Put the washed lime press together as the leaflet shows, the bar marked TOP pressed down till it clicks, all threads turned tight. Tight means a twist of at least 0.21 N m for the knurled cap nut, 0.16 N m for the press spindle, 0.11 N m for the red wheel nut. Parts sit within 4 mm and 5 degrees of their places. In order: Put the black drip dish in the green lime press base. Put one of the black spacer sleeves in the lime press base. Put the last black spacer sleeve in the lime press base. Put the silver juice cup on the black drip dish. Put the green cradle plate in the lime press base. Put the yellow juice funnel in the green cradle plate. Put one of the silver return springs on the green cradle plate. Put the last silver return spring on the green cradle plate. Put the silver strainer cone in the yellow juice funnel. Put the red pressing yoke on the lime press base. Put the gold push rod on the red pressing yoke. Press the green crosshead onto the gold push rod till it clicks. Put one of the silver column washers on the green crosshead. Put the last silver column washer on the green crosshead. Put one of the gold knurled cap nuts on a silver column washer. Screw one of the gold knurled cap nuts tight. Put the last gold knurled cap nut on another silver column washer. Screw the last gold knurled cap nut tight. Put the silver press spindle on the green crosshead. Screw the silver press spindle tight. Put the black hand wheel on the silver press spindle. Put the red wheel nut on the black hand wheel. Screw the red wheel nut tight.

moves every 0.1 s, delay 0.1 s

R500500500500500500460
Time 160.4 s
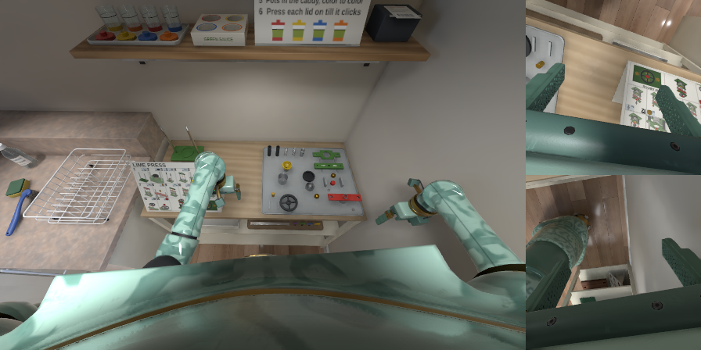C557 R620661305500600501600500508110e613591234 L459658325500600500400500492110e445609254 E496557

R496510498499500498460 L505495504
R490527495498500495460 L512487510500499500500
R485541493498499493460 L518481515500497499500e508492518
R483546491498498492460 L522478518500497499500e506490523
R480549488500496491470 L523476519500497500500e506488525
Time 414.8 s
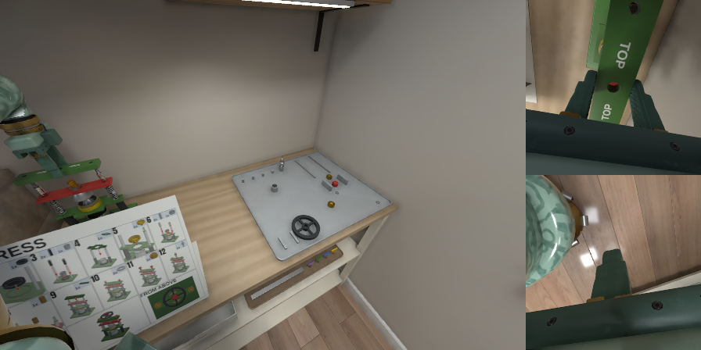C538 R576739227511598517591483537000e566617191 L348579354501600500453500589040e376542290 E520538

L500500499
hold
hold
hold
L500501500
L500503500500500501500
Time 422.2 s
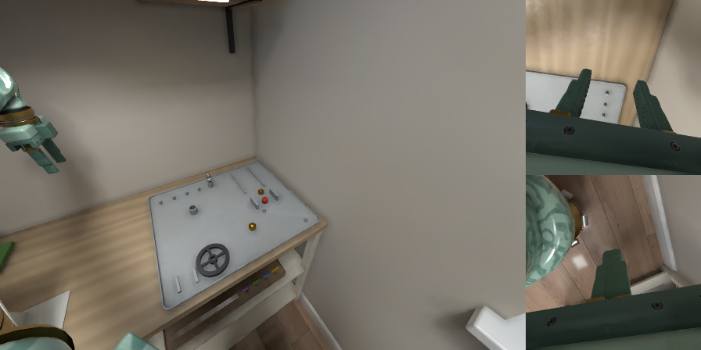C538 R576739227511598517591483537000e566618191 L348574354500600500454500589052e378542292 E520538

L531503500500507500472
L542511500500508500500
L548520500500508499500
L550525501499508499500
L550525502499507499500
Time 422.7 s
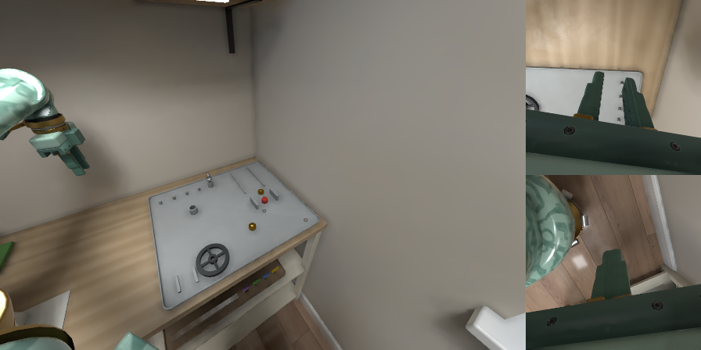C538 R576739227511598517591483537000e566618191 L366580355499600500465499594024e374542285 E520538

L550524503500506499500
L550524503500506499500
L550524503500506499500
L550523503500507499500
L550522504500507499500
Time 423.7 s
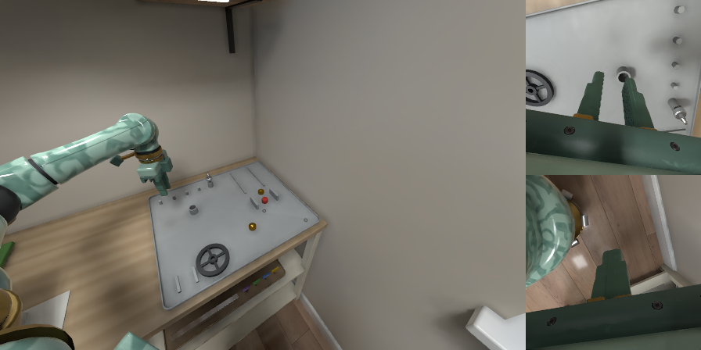C538 R576739227511598517591483537000e566617191 L418603360499600500487500599024e382554296 E520538

L551518506501506499500
L551517506500506499500
L552516506500507500500
L552516506500507500500
L552515507501507500500
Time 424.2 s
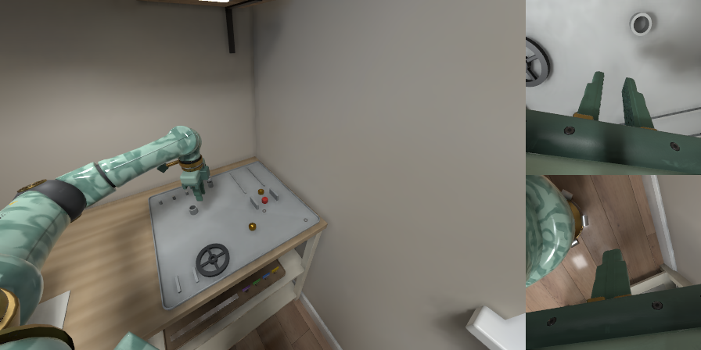C538 R576739227511598517591483537000e566617191 L445613363499600500499500600024e397563308 E520538

L551514507501506500500
L552513507501507499500
L552513507500507499500
L552512508500508500500
L552512508501508500500
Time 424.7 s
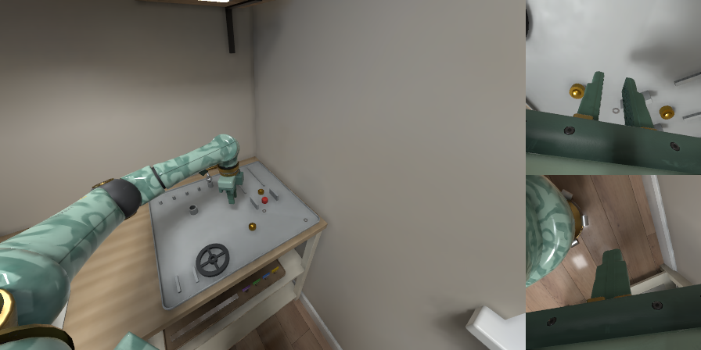C538 R576739227511598517591483537000e566618191 L472620367500600499511501599024e418570317 E520538

L552512508501509500500
L550512508501510500500
L541512507501510499500
L530512505501510499500
L515508503501507499500
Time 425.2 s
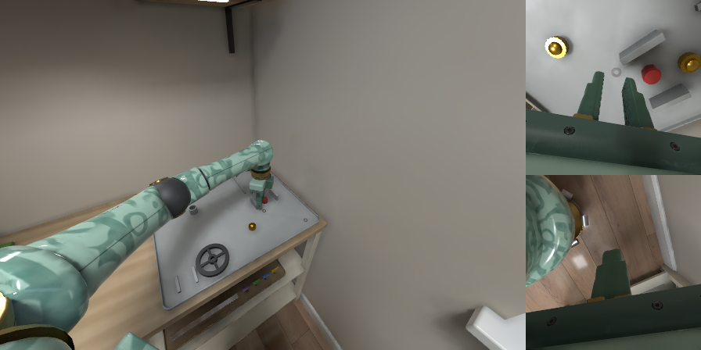C538 R576739227511598517591483537000e566617191 L497627371499600499528501596024e445571320 E520538

L505503502
L499500501501500500500
hold
hold
hold
hold
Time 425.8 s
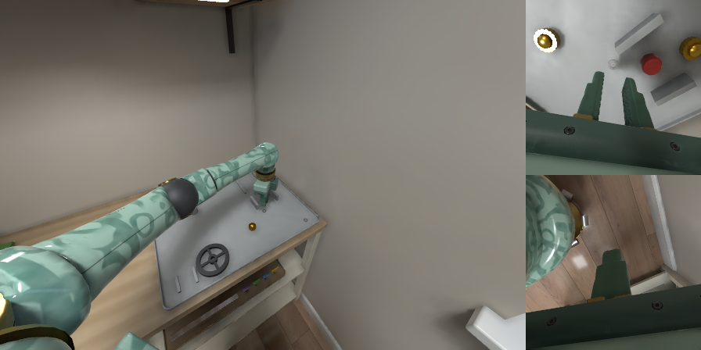C538 R576739227511598517591483537000e566618191 L500628372500600500532500595024e450571319 E520538

hold
L499500501
hold
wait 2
L500510499
L499521499
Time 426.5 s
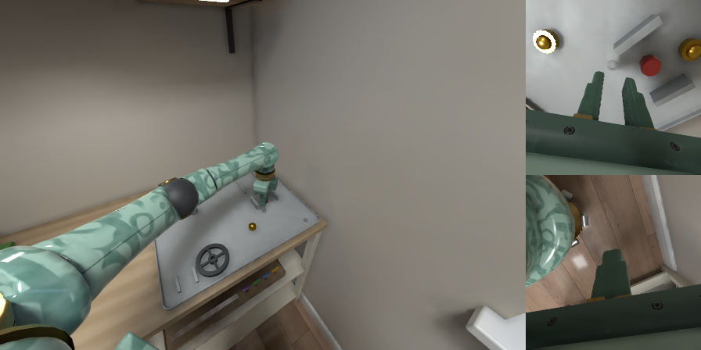C538 R576739227511598517591483537000e566618191 L499628372500600500532500595024e450571319 E520538

L499524499
L500521500
L500515500
L500510500
hold
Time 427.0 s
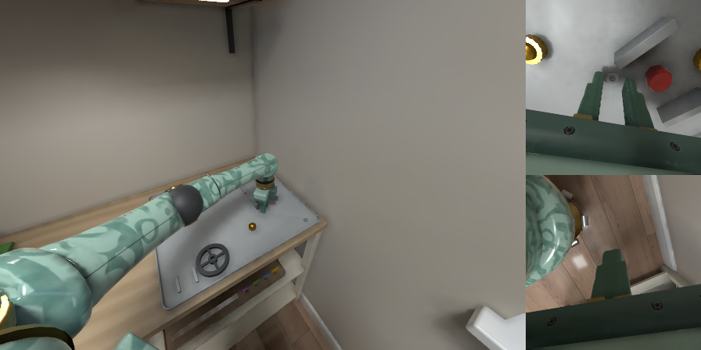C538 R576739227511598517591483537000e566617191 L499639372499600500532500595024e453575318 E520538

hold
L500500499
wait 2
L499500500
L500501500
L500501500
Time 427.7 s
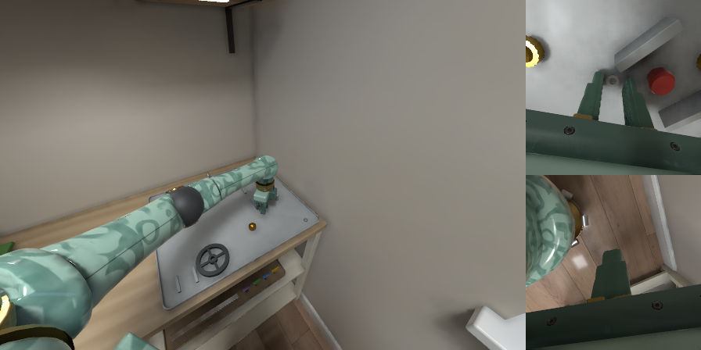C538 R576739227511598517591483537000e566618191 L499640372499600500532500595024e453575317 E520538

L500501500
L500501500
L500502499
hold
L500502500
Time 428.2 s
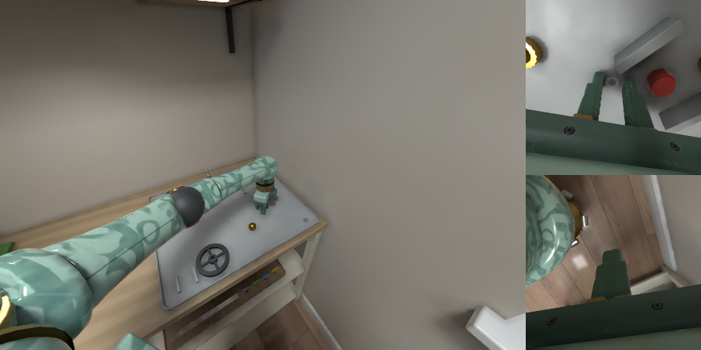C538 R576739227511598517591483537000e566618191 L499641372500600500532500595024e453576317 E520538

L500500500
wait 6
L500501500
hold
hold
hold
L500501500500500500497
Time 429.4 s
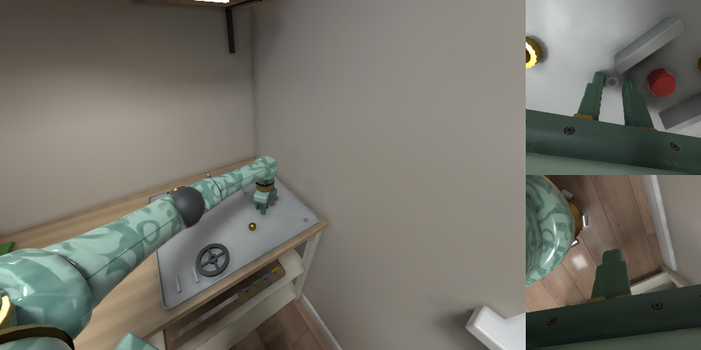C538 R576739227511598517591483537000e566618191 L499641372500600500532500595024e454576317 E520538

hold
L500501500500500500497
hold
L499501499500500500497
hold
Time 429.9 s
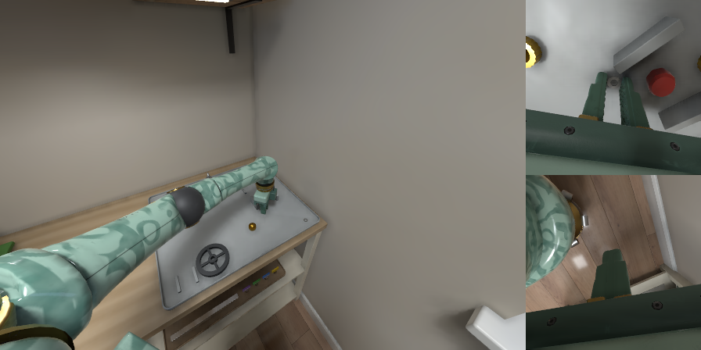C538 R576739227511598517591483537000e566618191 L499641372500600500532500595017e454576317 E520538

L499501500500500500497
hold
L500500500
L500496499500500500496
L500490499500500500508
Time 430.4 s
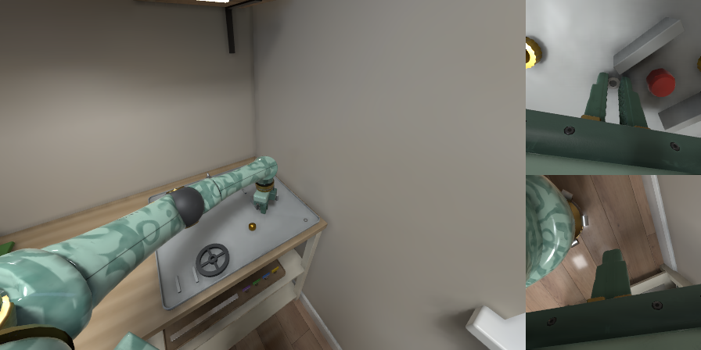C538 R576739227511598517591483537000e566617191 L499641372500600500532500595014e453576317 E520538

L500483500
L500481500
L500487500
hold
L500499500
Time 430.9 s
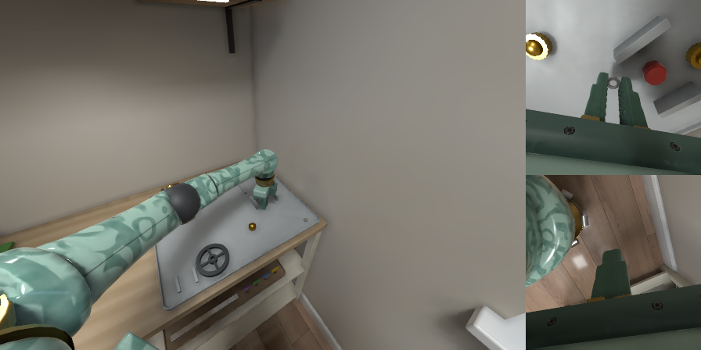C538 R576739227511598517591483537000e566617191 L499634372500600501532500595014e451574318 E520538

hold
L498497500500500500505
L488486499
L477474498
L465468497
L458467496
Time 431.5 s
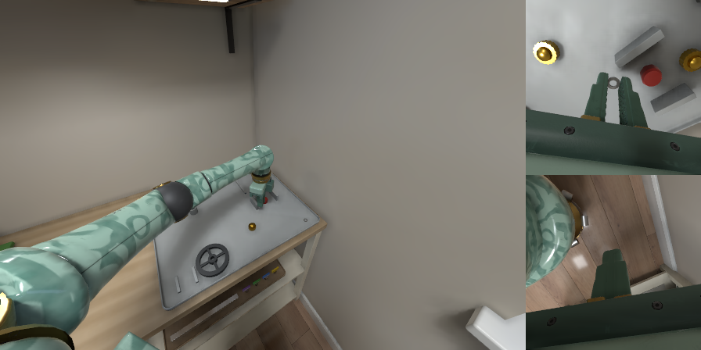C538 R576739227511598517591483537000e566617191 L494629372500600501532499595014e444573319 E520538

L453469495
L452471494
L451472494
L451472495
L450474494
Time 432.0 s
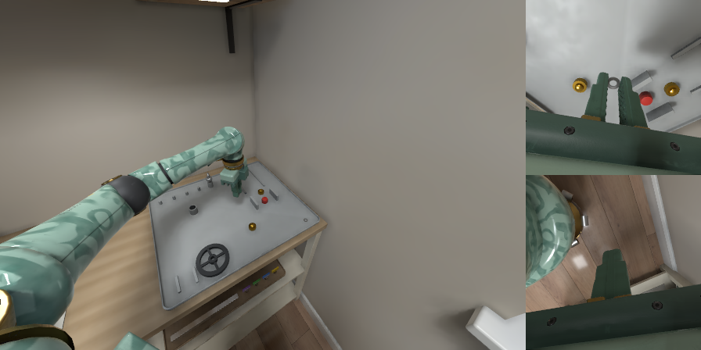C538 R576739227511598517591483537000e566618191 L472613369500600501532499595014e421568318 E520538

L450475493
L449476493
L449476493
L449477493
L449477493
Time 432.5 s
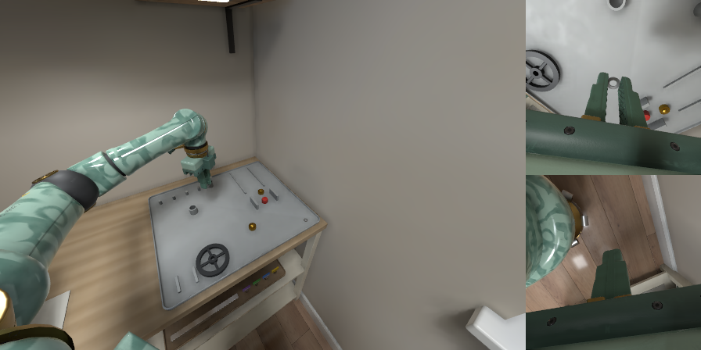C538 R576739227511598517591483537000e566618191 L446600366500600501532499595014e400559311 E520538

L448478492
L448479492
L448480492
L448480492
L449480492
